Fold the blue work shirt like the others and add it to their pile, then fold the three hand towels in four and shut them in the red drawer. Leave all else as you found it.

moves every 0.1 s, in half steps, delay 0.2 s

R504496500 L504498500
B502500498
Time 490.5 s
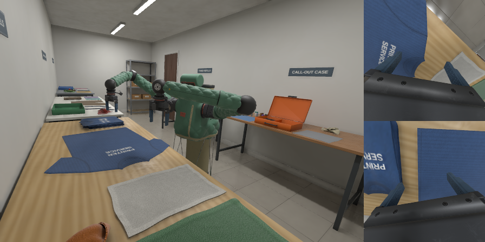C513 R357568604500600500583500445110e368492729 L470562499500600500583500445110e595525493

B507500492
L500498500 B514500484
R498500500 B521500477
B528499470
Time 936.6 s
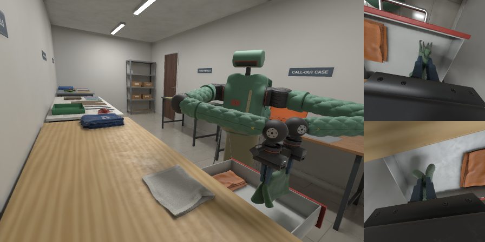C513 R593595404500600501445500583009e502527495 L628595427500600500555500417011e752527442

R515524485 L515524485
R505508494 L507508495
hold
hold
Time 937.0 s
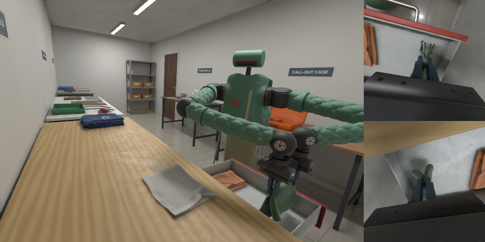C513 R598603399500600500445500583009e510532491 L633604422500600500555500417011e755529445

hold
hold
hold
L498498504
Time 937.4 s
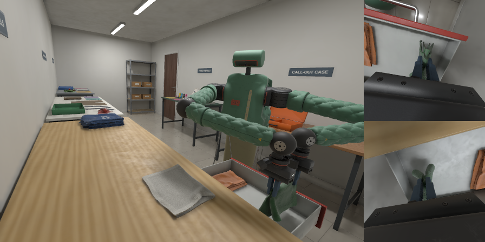C513 R598603399500600500445500583009e511532491 L633603422500600500555500417011e756530445

R495498506 L495498506
hold
R498496504
L500496502
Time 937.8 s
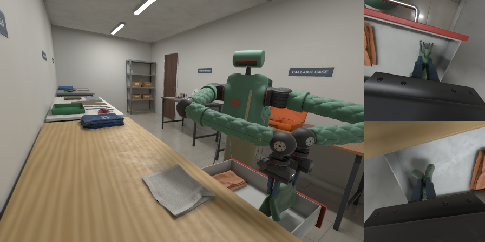C513 R598603400500600500445500583009e511532491 L633604423500600500555500417011e755530445

L500496502
hold
hold
hold
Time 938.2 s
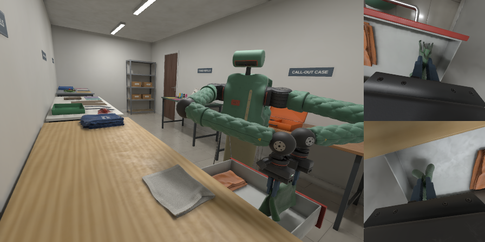C513 R598603400500600500445500583009e510532491 L633604423500600500555500417011e755530445

hold
hold
hold
hold
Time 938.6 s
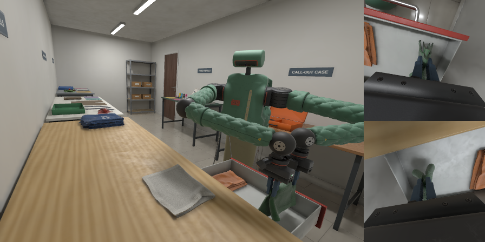C513 R598603400500600500445500583009e510532491 L632604423500600500555500417011e755530445

hold
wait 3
R500504502498500500500 L500504502498500498500
R500512502496500498500 L500512502496500498500
R498526504494500495500 L498524504494498495500
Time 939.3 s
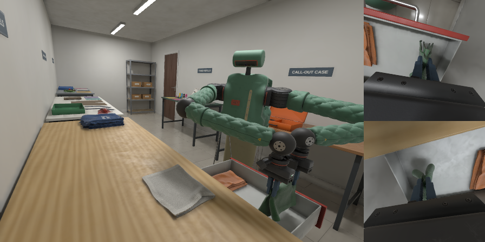C513 R598603400500600500445500583009e510532491 L632604423500600500555500417011e755530445

R497536506491500493500 L497536506492498495500
R495540510489500493500 L495540510489500493500
R491536513487498491500e478532518 L491536515487500491500
R486530523485498491500 L486528525485500491500
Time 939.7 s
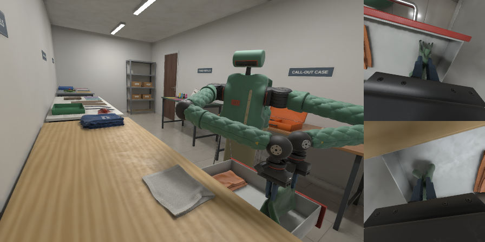C513 R598608400502600497445503584009e508537492 L632608423502600497555497417011e754532444

R481518532487500491500 L481518532487500491500
R476510540489500493500 L476510538489500493500
R474502540489500493500 L474502540489500493500
R474502540491500493500 L474502542489500493500e454512476
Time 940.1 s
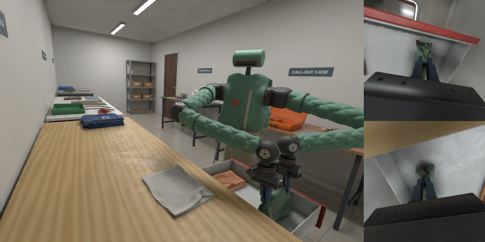C513 R595616404508599487445516582009e500541498 L629616427508599487555485418011e748536441

R472502542491500493500 L474502542489500491500
R474502540489500493500 L474502542491500491500
R474504542489500493500 L474504542491500493500
R474510540489500493500 L474508540489500493500
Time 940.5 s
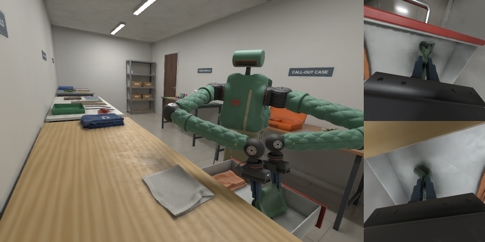C513 R589617412513597480446524581009e489544507 L624617435513597479554476419011e739538436

R474514538489500491500e460520542 L476514538487500491500
R476516536487500491500e462524545 L476518538487500491500
R476518536487500491500 L476520536487500491500
R478522536487500491500 L478520536487500491500
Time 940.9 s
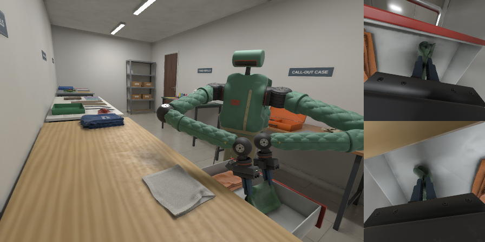C513 R584620420518594472448533579009e479547516 L619619443518594472552467422011e729543432

R479524534489498493500 L479524534489500491500
R479526532489498493500 L479526534491500493500
R479528532491500493500 L481528532490500495500e445526491
R481530532491500493500 L481530530490500495500
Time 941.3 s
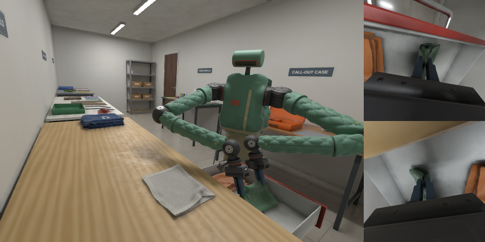C513 R579625428524590464450543575009e471553527 L614625450524590464550457425010e716549429

R481532530492500495500 L481530530491500493500
R483532527492500495500 L483532529493500493500
R484530525 L484532525
R488522517496500498500 L488524519496500498500e466512497
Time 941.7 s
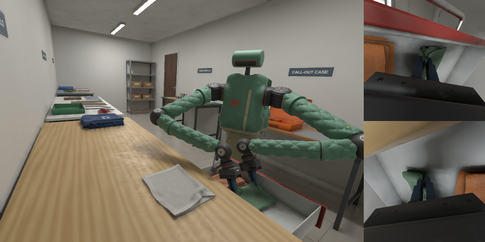C513 R575632434528587458452550572009e466559536 L610631457528587458548450428010e705556427

R493514511496500498500 L493514513e471496493
R497508508 Le484494495
hold
L500498502
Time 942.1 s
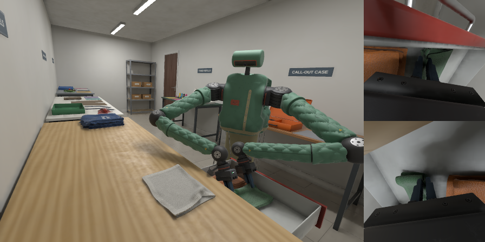C513 R573637437527586456452552571009e464562541 L607637460529585456547447429010e698559427

hold
hold
R504498504501500494521 L500496502500500500520
R507496509501500494524 L500494502500500500523
R505488511501500494500 L497488506502500500500e492486495
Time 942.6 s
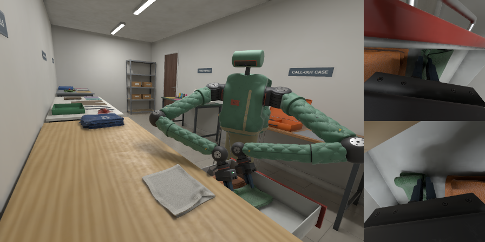C513 R573637438527586456451552571009e464563541 L607637461529585456547447429010e697559427

R499478512502500498509 L493480511504500502508e489476491
R491462515508500503500 L488464517507500507500e497474492
R486454517513500507506 L486454519513500509507
R487446513517500512500 L487448513517500512500
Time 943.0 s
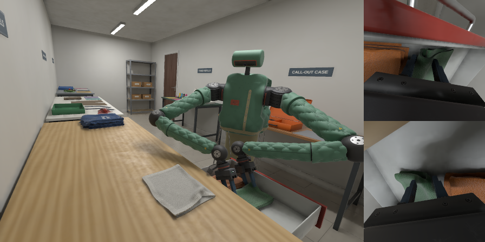C513 R573635439528586457452551571042e463562542 L606636461528586457547449428041e697556426

R489442507521500514507 L489446507521500514506
R490438499525500516500e515436449 L490442499523500516500
R490442495525500516506e521436446 L492444495523500516507
R491440491523500516500 L493444489523500514500
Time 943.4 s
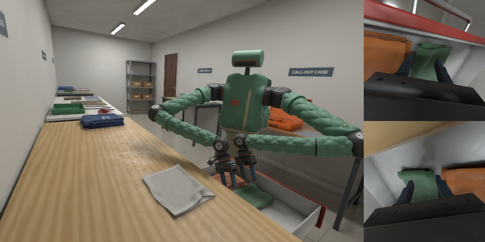C513 R570625442521592467449539577055e462551537 L604625464521592468551462423054e702551426

R489440487523500516507 L493444485523500514506
R490442483521500514500 L492446481521500514500
R488444477519500512506 L492446477519500512506e540472506
R490446475517500510500 L493446473517500512500e534468505
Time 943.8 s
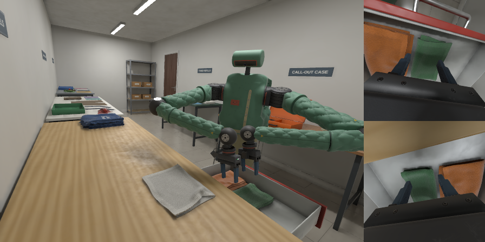C513 R568614440511598482446522581068e466538527 L602615462512598482554479419067e713545427

R488450477515500509500 L492450475515500509500
R492462483511500507500 L494462481509500507500
R493474489506500505500 L495474487506500505500
R498488498502500502500
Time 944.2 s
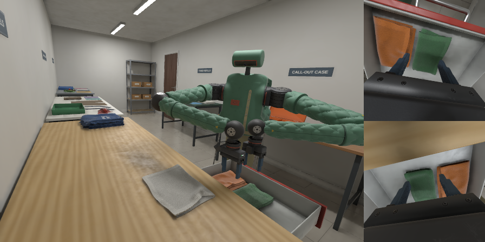C513 R566603435503600496445505583074e471529519 L601604456502600496555495417073e721538428

R498494500500500502503 L500494502500500500503
L500498504500500500500
hold
hold
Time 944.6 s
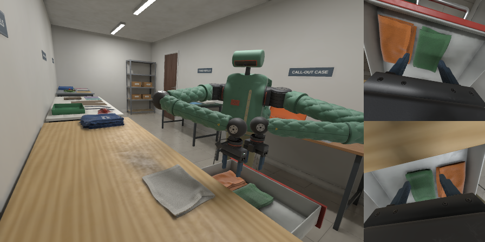C513 R565599432500600500445500583074e473527517 L600600454500600500555500417073e723537428

hold
hold
R488494499 L488492499
R474488494 L474488494
R453482486 L453482487
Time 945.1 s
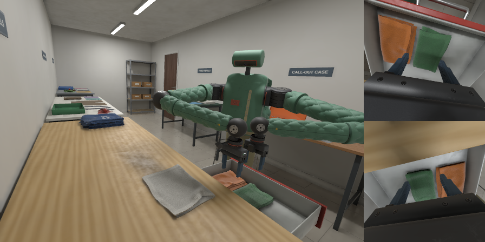C513 R565599432500600500445500583077e473527517 L600600454500600500555500417076e723537429

R438476480e487488513 L435476482
R428472477e487486513 L426470477
R422470475e484490517 L424468475
R424472475e487494515 L422468477
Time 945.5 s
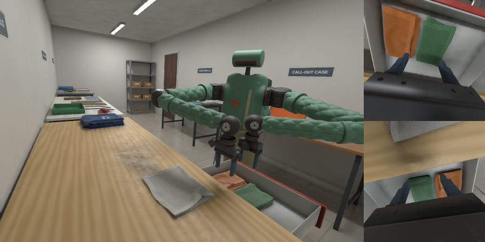C513 R554595428500600500445500583077e470525520 L589597450500600500555500417076e714537425

R422470473e489494513 L420468476
R424472475e493494507 L422470477
R422472475e493496507 L422470475
R422478477e493496507 L422476477
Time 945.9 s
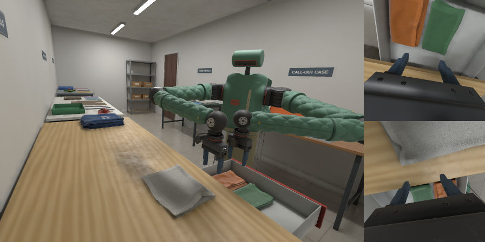C513 R538590422500600500445500583077e466521524 L573590444500600500555500417076e699535422

R420480474 L420478476
R420486476 L420486478
R418492478 L418494480
R416500480 L416500480e415502502
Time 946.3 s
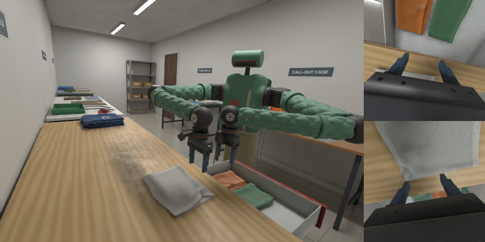C513 R524587417500600500445500583077e463519528 L558586440500600500555500417076e683533419

R418502478 L416502480
R421506480 L420504480
R423510481 L423510481
R429518481e511518485 L431518481
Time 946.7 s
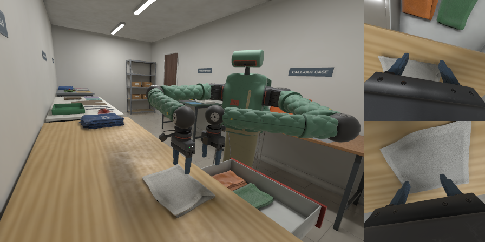C513 R504587411500600500445500583077e461519531 L538587434500600500555500417076e666532420

R441524484e514520481 L441526484
R461522490e514518481 L461522490
R476516496 L478518494
R492504497 L492506497
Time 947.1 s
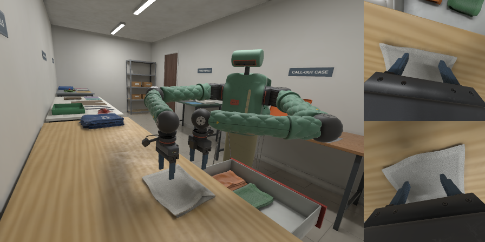C513 R489592408500600500445500583077e461521531 L524592430500600500555500417076e652534422

hold
hold
hold
hold
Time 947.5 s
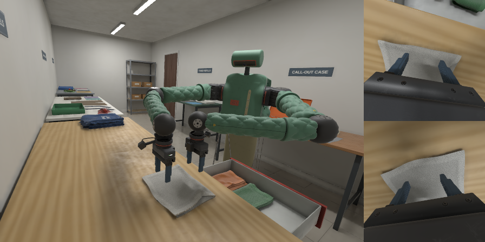C513 R487593407500600500445500583077e461522531 L522593430500600500555500417076e649535423

hold
R504496500 L504498500
R506496501
L504496500
R504496500 L504496500
hold
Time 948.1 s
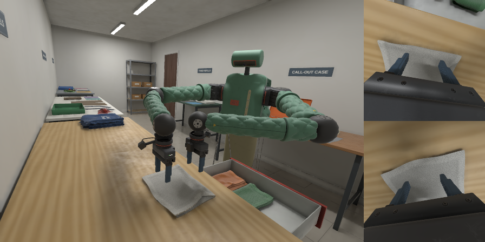C513 R487593407500600500445500583077e461522531 L522594430500600500555500417076e649536423

hold
R504502500 L502504502500498500500
R504510498500498500500 L500512502500496500500
R504524496500494500500 L498524504500494500500
R505534494500490500500 L498532504500492500500
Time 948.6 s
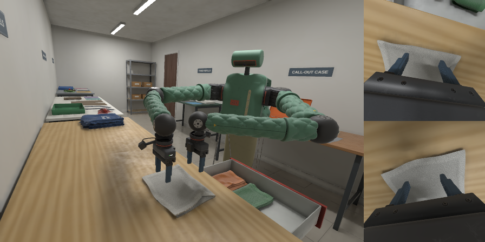C513 R488594407500600500445500583077e461522531 L522594430500600500556500417076e649536423

R507540495500490500500 L497538506500492500500e487522507
R505542494500492500500 L497542506500492500500
R502542498 L500542504500494500500
R502538500500498500500e520526480 L502540502
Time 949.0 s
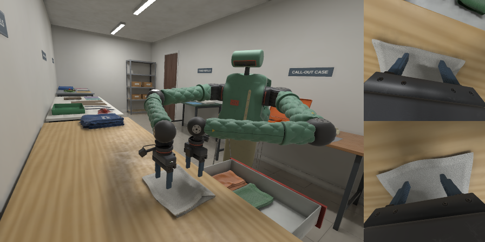C513 R488601405500600500440500580077e462526529 L521601430500600500560500420076e648539423

R504528500 L502528500
R504514500 L502516500500500502497
R502506502500500502497 L502508502500500502509
R502502500
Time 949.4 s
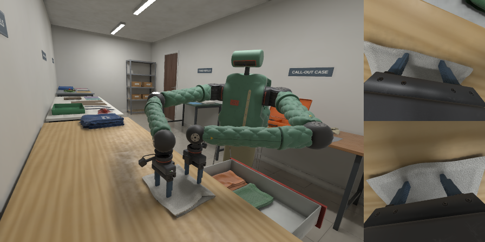C513 R488609405500600500438500579077e464530528 L521609431500600500562500422076e647543424

R502502500500500500490
hold
R502502502500500500510 L504502500
hold
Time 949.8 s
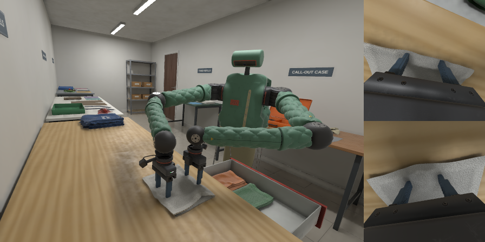C513 R488610405500600500438500578067e464530528 L521610431499600500562500422075e647544424

hold
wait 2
R502502500500500500493 L502502502500500500494
hold
hold
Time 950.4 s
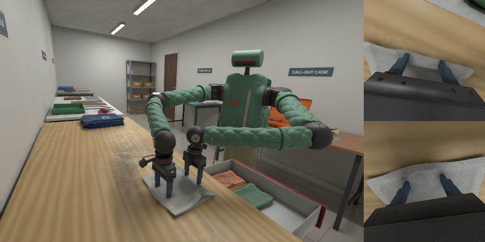C513 R488610405500600500438500578076e464530528 L521610431499600500562500422075e647544424

R502502502500500500504 L504502500
hold
hold
R502502502500500500494 L504502502500500500495
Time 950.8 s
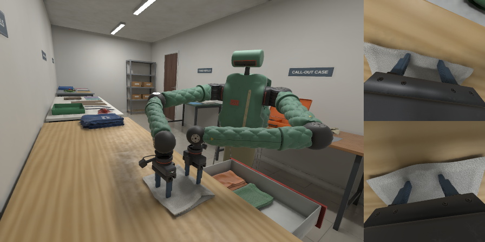C513 R488610405500600500438500578069e464530528 L521610431499600500562500422069e647544424

hold
hold
hold
R502502502500500500494 L502502500500500498493
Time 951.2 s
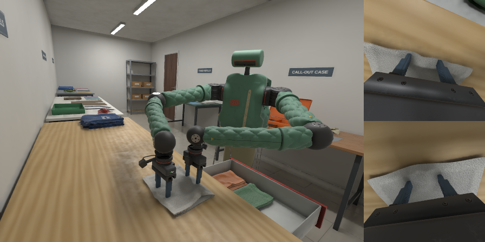C513 R488610405500600500438501578064e464530528 L521610431499600500562500422065e647544424

hold
hold
hold
R504502500500500502494 L504502502500500500495
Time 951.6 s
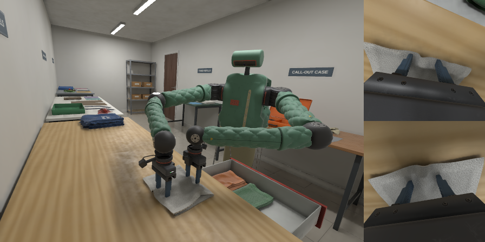C513 R488610405500600499438501578059e464531528 L521610431500600500562500422058e647544425

hold
hold
R502502502
R502502502500500500495 L502502502502500500494
hold
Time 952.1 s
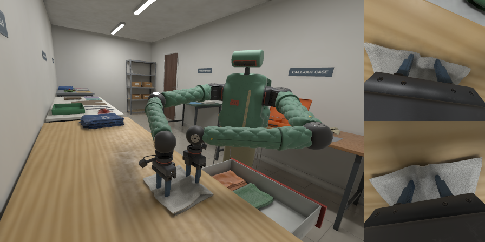C513 R488610405499600499438500578053e464530528 L521610431500600499562500422054e647544424

hold
hold
R502502502500500500494 L504502500500500500494
hold
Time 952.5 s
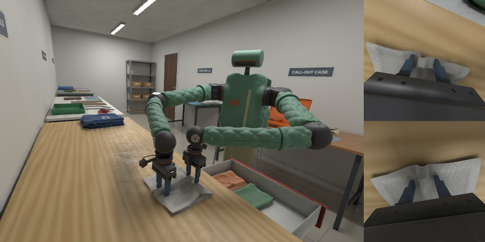C513 R488610405500600499437500578048e464530528 L521610431500600500562500422048e647544425

hold
hold
R504502502502502500494 L504502502500500500494
hold
R502502502500500500500
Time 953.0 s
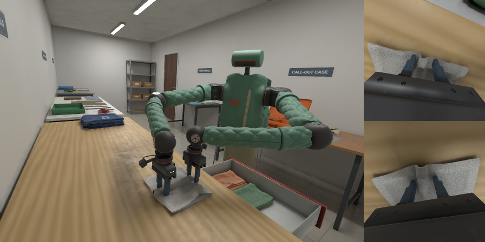C513 R488610405500600499437500578043e464530528 L521610431500600500562500422042e647544424

R502502502
R502502502500500500494 L502502502500500500494
hold
hold
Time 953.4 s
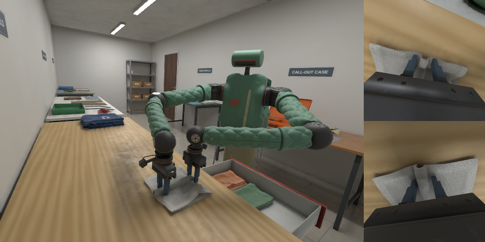C513 R488610405500600499438500578037e464530528 L521610431500600500562500422037e647544424

hold
R502502502500500500494 L504502500500500500494
hold
hold
hold
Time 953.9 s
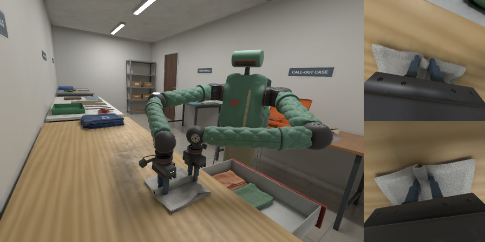C513 R488610405500600499438500578027e464530528 L521610431500600500562500422027e647544424

R502502500500500500493 L502504502500500500494
hold
hold
hold
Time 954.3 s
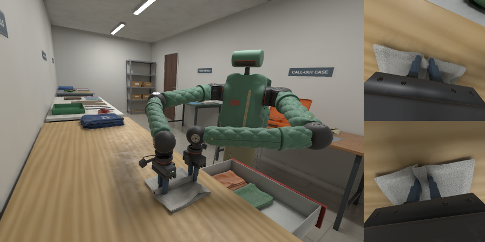C513 R488610405500600499438501578022e464531528 L521610431499600499562500422022e647544424

R502502502500500500493 L504502502502500500492
hold
R502502500500500500491 L504504500500500498492
R504502500500500500491 L504502502500500498492
R504502502500500500492 L504504502500500500493
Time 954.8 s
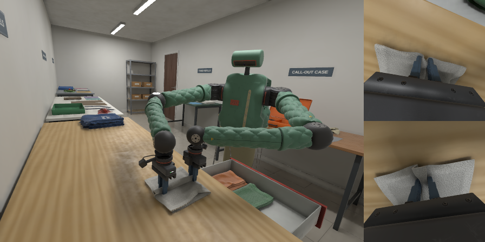C513 R488610405500600499437501578018e464531528 L521610431499600500562500422016e647544424

R502502502500500500492 L504504500500500500493
R502502500500502500492 L504504500500500500494
L504504502500498500494
L504504502500498498494
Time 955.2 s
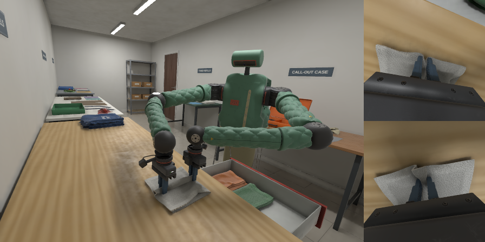C513 R488610405500600500437500578015e464531528 L521610431499600500562500421012e647544424

L504504500
hold
L504504502500500500500
hold
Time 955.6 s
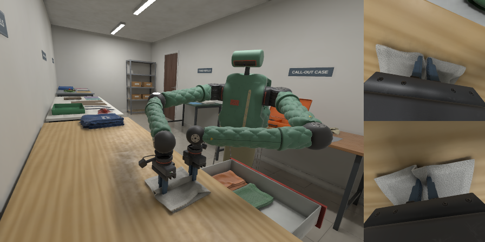C513 R488610405500600500438500578015e464531528 L521610431500600500562500422012e647544425

hold
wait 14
R504490502 L504492500
R504474502 L504476500
R504448500500500500493 L506450503
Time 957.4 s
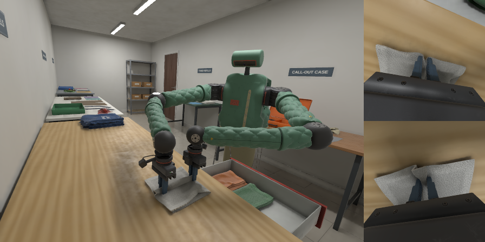C513 R488610405500600500438500578015e464531528 L521610431499600499562500422012e647544425

R506424503500500500493e507472489 L508426505e499468494
R514410505500500502493e505464488 L514412505e503458492
R521410508e507468489 L522408506
R529414509e509474487 L531414507500502500500
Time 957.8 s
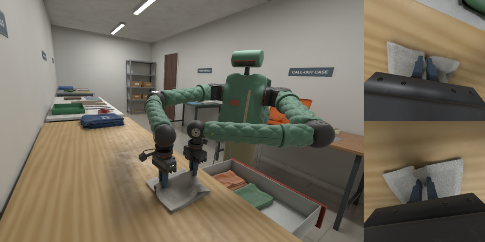C513 R489601405500600500438500579013e463526529 L521601431500600500562500422011e648540423

R535420509500502500500e509474487 L539422508
R545432512e509476487 L547430509
R553440515500502500500 L555440513502502500500
R564458520 L565458518
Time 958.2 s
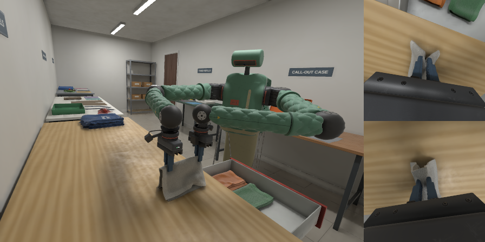C513 R494584407500600500439500579012e462517530 L527584432499600499561500421011e653530421

R574472525500502500500 L574474523500502498500
R582488528 L582488526500502498500
R582494528500502498500e516508477 L584494526
R584500528502502498500e516508479 L586500526502502500500
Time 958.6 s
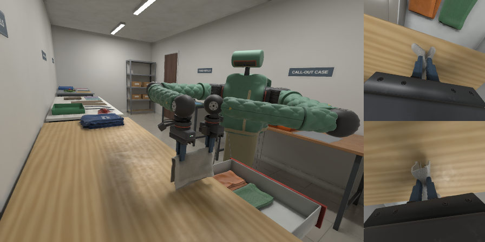C513 R507575410499600499440500580012e462513530 L540575435499600499560500420011e665527419

R586500530e520506478 L588500526
R586502530500502500500e518510478 L588502528500502500500
R584500530e518512478 L588502528500502498500
R584496530500502500500e523508472 L586494528500502498500
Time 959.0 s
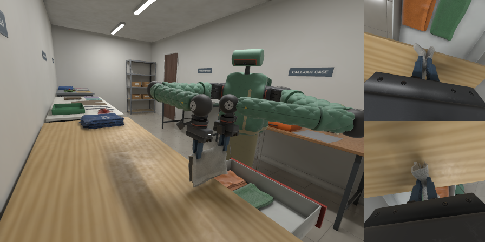C513 R522574415500600500441500581012e463512527 L555574440499600500559500419011e682527419

R583502532500502500500e525512470 L586502528
R582504530500502500500e527512468 L584504528500504500500
R582504528500502500500e529512467 L584506526
R578514525e527516470 L578514525
